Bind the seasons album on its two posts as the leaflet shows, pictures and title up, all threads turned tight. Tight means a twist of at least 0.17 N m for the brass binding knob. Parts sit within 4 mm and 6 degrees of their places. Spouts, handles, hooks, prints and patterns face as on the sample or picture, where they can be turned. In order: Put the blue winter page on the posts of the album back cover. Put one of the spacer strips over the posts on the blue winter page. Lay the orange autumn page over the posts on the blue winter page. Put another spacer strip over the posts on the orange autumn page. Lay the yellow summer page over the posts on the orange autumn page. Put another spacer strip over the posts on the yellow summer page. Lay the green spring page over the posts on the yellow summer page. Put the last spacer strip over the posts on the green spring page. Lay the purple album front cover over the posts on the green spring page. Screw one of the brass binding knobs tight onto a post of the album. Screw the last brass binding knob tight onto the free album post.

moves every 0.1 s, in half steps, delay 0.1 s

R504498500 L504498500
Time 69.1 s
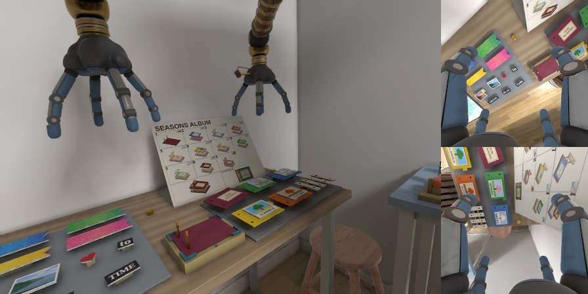C511 R542508466498600499523502597195t500390679i609500679m500609679r391500679e556408367 L438504370500600506570496571195t500610679i610500679m500390679r390500679e498454283

hold
R508498500 B501502500
R514500500 B503504500
R516500498 L502498498 B504506499
R516500498 B505508499
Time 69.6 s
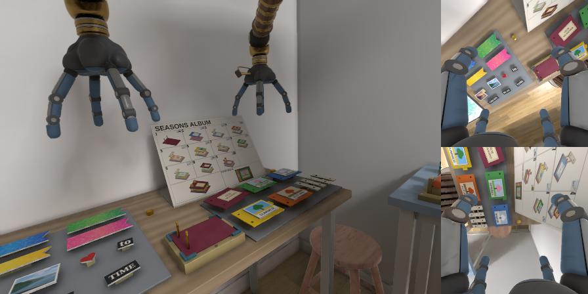C511 R542508466498600499523502597195t500390679i609500679m500609679r391500679e554408366 L437504370500600506570496571195t500610679i610500679m500390679r390500679e496454283

R522498499 B506509499
R526498499 B507510499
R530498501 B508511499
R532498501 B508512499
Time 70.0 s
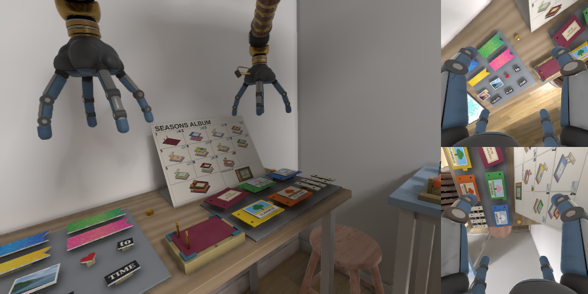C511 R542508465498600499523502597195t500390679i609500679m500609679r391500679e550409366 L431504370500600506570496571195t500610679i610500679m500390679r390500679e490454283

R530500501500498500500 B508512499
R530500499 B508512499
R532498499 B509513499
R530498499 B508512499
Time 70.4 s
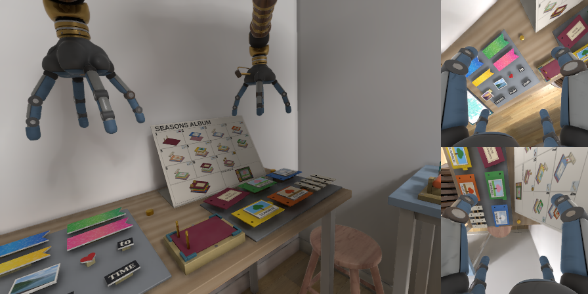C511 R542508466498600499522502597195t500390679i609500679m500609679r391500679e544411365 L425504370500600506571496571195t500610679i610500679m500390679r390500679e484454283

R528500499 B508511499
R526500499e498498506 B507510499
R524498499 B506510499
R520498499 B505508499
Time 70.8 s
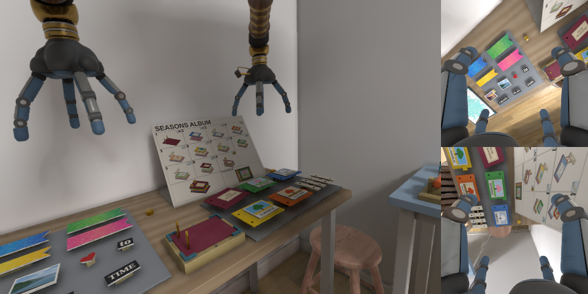C511 R542508466498600499523502597195t500390679i609500679m500609679r391500679e538411365 L419504371500600506571496570195t500610679i610500679m500390679r390500679e478455283

R516498498 B504506499
R512498500 B503504500
R510498500
hold
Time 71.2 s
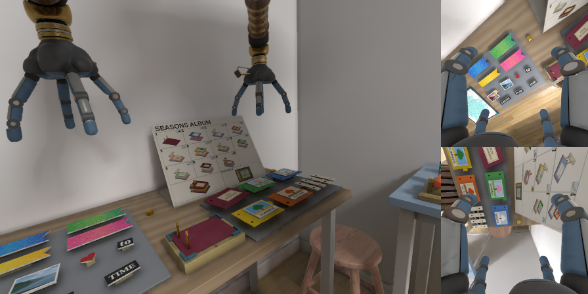C511 R541508465498600499523502597195t500390679i609500679m500609679r391500679e536411365 L416504371500600506571496570195t500610679i610500679m500390679r390500679e475455283

hold
hold
hold
hold
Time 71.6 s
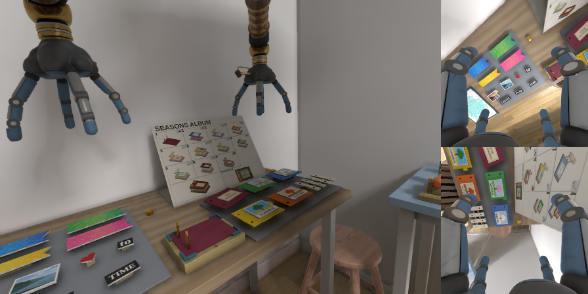C511 R542508465498600499523502597195t500390679i609500679m500609679r391500679e536411365 L417504371500600506571496570195t500610679i610500679m500390679r390500679e476455283

hold
hold
Re498504504 L504496500e494502504
Le492506504
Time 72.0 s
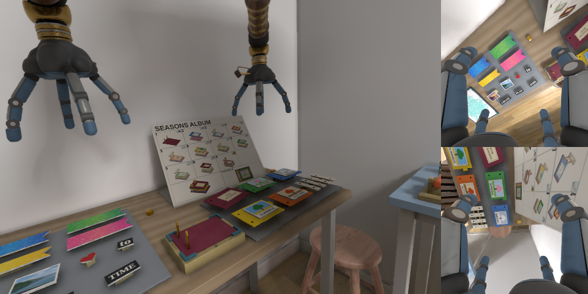C511 R542508465498600499523502597195t500390679i609500679m500609679r391500679e536412365 L416504371500600506571496570195t500610679i610500679m500390679r390500679e475455283

Re496508502 Le490508502
R504496500e496508502 Le488508502
Re496510502 Le488512504
Re496512502 Le488514504
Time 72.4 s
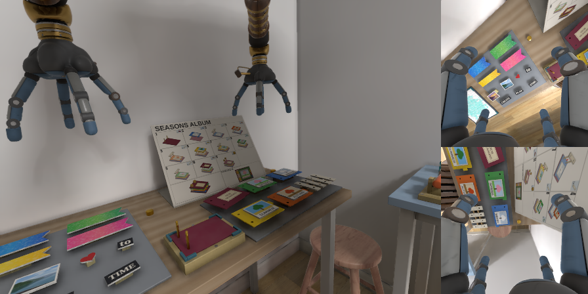C511 R542507466498600499523501597195t500390679i609500679m500609679r391500679e535413365 L416504371500600506571496570195t500610679i610500679m500390679r390500679e474458283

Re496514502 L504496498e486516504
Re494516500 Le484518504
Re494518500 L504496500e484520504
Re494518502 Le482520505
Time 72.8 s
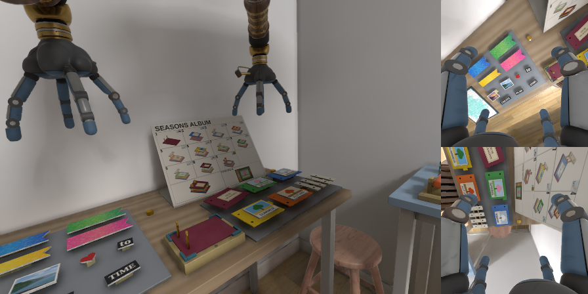C511 R542508466498600499523501597195t500390679i609500679m500609679r391500679e534417364 L416504371500600506571496570195t500610679i610500679m500390679r390500679e472463283

Re494518502 Le482522505
Re492520502 Le482524507
Re492520502 Le480524507
Re494520502 Le480524507
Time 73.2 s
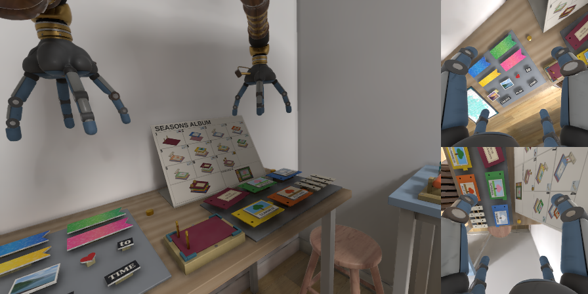C511 R542508466498600499523501597195t500390679i609500679m500609679r391500679e532421364 L417504371500600506571496570195t500610679i610500679m500390679r390500679e469469283

Re494522502 Le480522507
Re494520502 Le480522507
Re494520502 Le480522507
Re494522502 Le474514501
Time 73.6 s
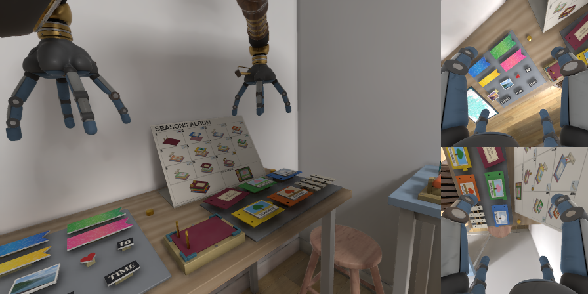C511 R542507465498600499523501597195t500390679i609500679m500609679r391500679e531426363 L416504371500600506571496570195t500610679i610500679m500390679r390500679e465474284

R502498500e494522502 Le466504491
Re494520502 Le464500489
Re494520504 Le468502491
Re494520504 Le470502493
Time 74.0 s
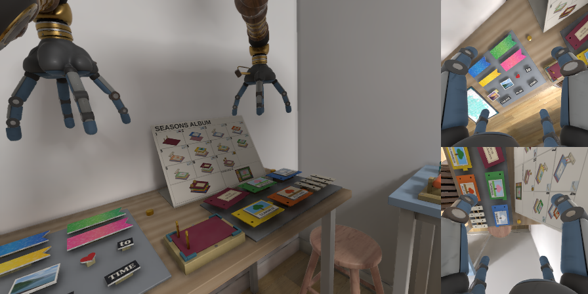C511 R542507465498600499523501597195t500390679i609500679m500609679r391500679e530430363 L417504371500600506571496570195t500610679i610500679m500390679r390500679e458476281

Re496520504 Le470502495
Re496520504 Le472502495
Re496520504 Le474504497
Re496520504 Le476504497
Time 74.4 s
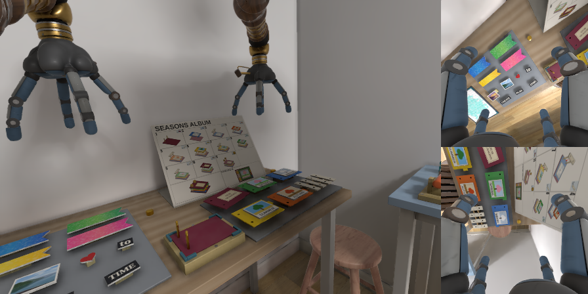C511 R542507465498600499523501597195t500390679i609500679m500609679r391500679e529435363 L416504371500600506571496570195t500610679i610500679m500390679r390500679e453477279

Re496520504 Le476504497
Re496520504 Le476506499
R502500500e496520504 Le478508501
Re496516504 L502498500e482504501
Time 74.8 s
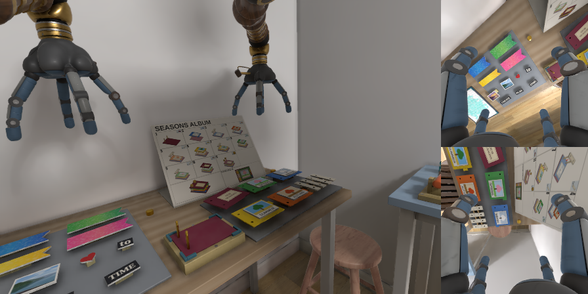C511 R542507465498600499523501597195t500390679i609500679m500609679r391500679e528439363 L416504371500600506571496570195t500610679i610500679m500390679r390500679e448478278

R504500500e498514504 Le486502500
Re498512504 Le488502500
Re498512504 Le490502500
L504500500
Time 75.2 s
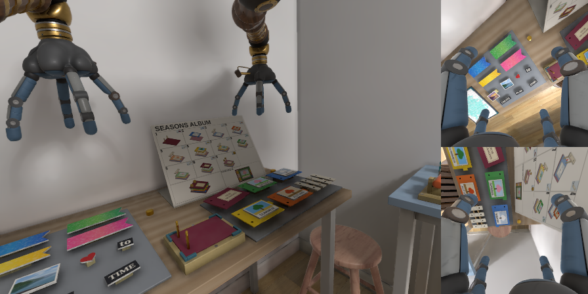C511 R542508465498600499523502597195t500390679i609500679m500609679r391500679e527441363 L416504371500600506571496570195t500610679i610500679m500390679r390500679e445479277

Re500508502 Le494502502
hold
R504502498
hold
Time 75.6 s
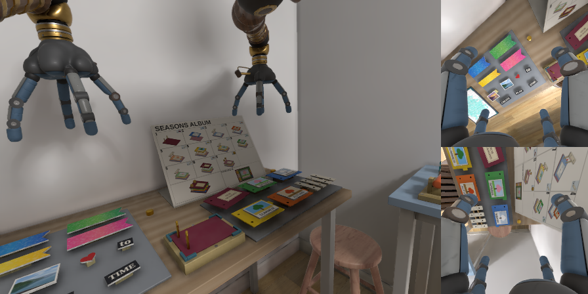C511 R542507466498600499523501597195t500390679i609500679m500609679r391500679e527442363 L416504371500600506571496570195t500610679i610500679m500390679r390500679e444479277

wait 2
Ri501500500r499500500
Ri507500497r493500497
Ri517500492r483500492
Ri526500486r474500486
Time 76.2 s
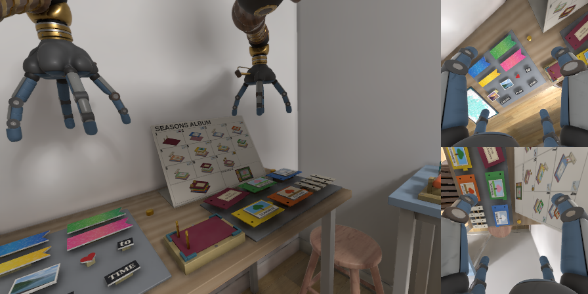C511 R542508465498600499523502597195t500390679i613500678m500609679r387500678e527442363 L416504371500600506571496570195t500610679i610500679m500390679r390500679e444479277

Ri525500485r475500485
Ri520500486r480500486
hold
hold
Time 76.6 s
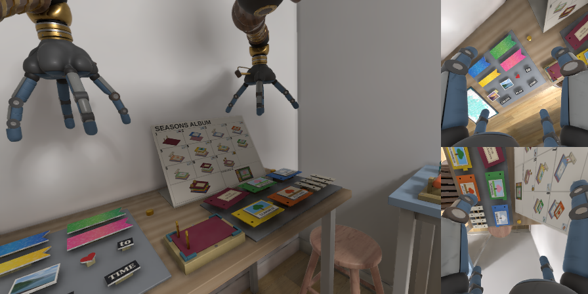C511 R542508465498600499523502597195t500390679i642500661m500609679r358500661e527442363 L416504371500600506571496570195t500610679i610500679m500390679r390500679e444479277

R502498500
R502500500t500503500m500497500
R506504498504498504500t500509500m500491500
R508508496508494508500t500512500m500488500
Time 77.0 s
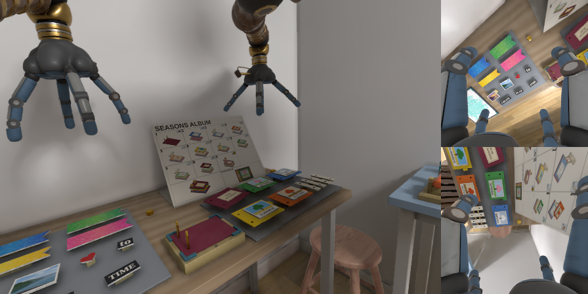C511 R542508465497600500522501597191t500395679i645500658m500605679r355500658e527443363 L416504371500600506571496570195t500610679i610500679m500390679r390500679e444479277

R512514494516492514500t500510500m500489500
R516522492522488517500t500507500m500489500
R518526490527486519500t500505500m500489500
R518528490529486519500t500505500m500489500
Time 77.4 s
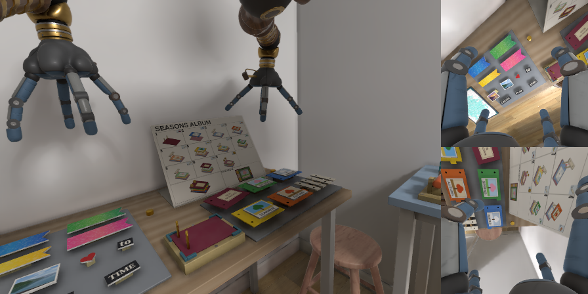C511 R544513464484598514514488598164t500406679i645500658m500590679r355500658e529449354 L416504371500600506571496570195t500610679i610500679m500390679r390500679e444479277

R518530490528484517500t500506500m500489500
R520530491524484513500t500508500m500489500e517544460
R520530493516486506500t500508500m500489500
R518530493510486500500t500508500m500489500
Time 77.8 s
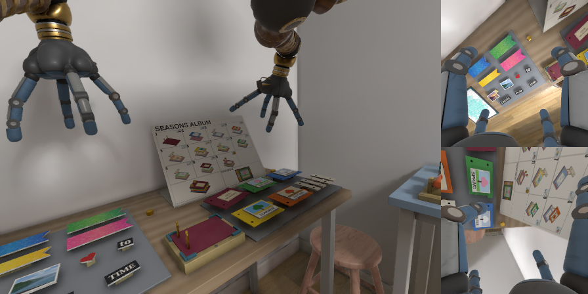C511 R547519463472592529505471596142t500415679i645500658m500577679r355500658e533459345 L417504371500600506571496570195t500610679i610500679m500390679r390500679e444479277

R516530492508484496500t500508500m500489500
R516530490506484496500t500508500m500488500
R516530492504484496500t500508500m500488500
R518530493504484494500t500508500m500495500
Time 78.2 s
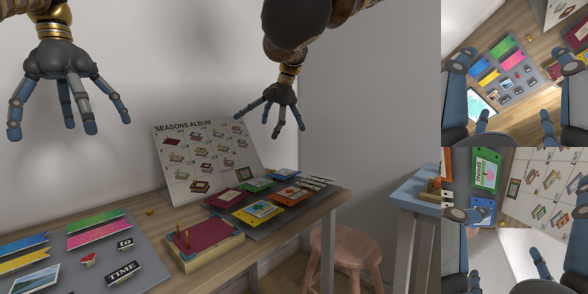C511 R550526461471591530492467594118t500426679i645500658m500563679r355500658e537468342 L416504371500600506571496570195t500610679i610500679m500390679r390500679e444479277

R518530493506484494500t500510500m500495500
R516530492506484494500t500511500
R516530492504484494500t500501499m500497499
R516530492504484494500t500508498i497500503m500485496r503500503
